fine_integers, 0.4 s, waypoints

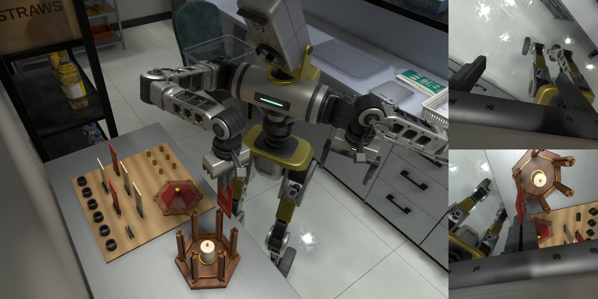R 419 6 346, 0 0 -100, 89 -46 0, 2. L 220 271 354, 0 0 -100, 0 -100 0, 110. Base. Camera 925 259 1010, -65 -33 -69, -48 88 3
41898,570,34575,26854,16252,-75,209,22017,27133,35415,-31416,-20,1,11000,0,0,0

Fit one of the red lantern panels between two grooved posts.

41497,1637,32137,26883,16279,-44,0,22015,27073,35407,-31418,-19,2,11000,-7,-6,1
